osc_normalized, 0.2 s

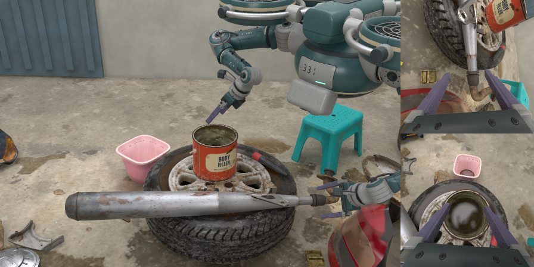R 233 -323 409, 14 -57 -81, -97 -24 0, 80. L 161 115 241, -5 -75 -66, -43 -58 69, 80. Camera 1178 694 1137, -56 -66 -50, -76 65 0

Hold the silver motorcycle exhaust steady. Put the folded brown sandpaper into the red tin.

[0.001, -0.002, 0.000, 0.000, 0.000, 0.000, -0.99, 0.011, 0.140, 0.051, 0.000, 0.000, 0.000, -1.00]
